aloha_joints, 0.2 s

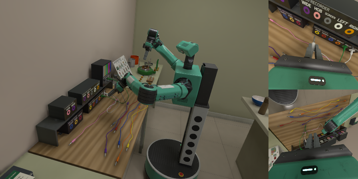R joints 124 14 -72 98 -62 88 -84, 409 92 453, 15 34 -93, 0 94 35, 5. L joints 110 58 -109 122 -128 79 89, 621 321 179, 67 25 -70, 34 -94 0, 12. Torso joints 598. Base. Camera 173 1435 785, 20 -89 -42, -96 -25 8
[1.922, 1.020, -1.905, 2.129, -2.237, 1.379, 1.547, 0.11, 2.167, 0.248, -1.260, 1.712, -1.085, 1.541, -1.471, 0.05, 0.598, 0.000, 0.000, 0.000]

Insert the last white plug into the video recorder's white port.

[1.902, 0.957, -1.885, 2.045, -2.193, 1.195, 1.362, 0.00, 2.166, 0.248, -1.262, 1.712, -1.086, 1.540, -1.472, 0.07, 0.598, 0.000, 0.000, 0.000]
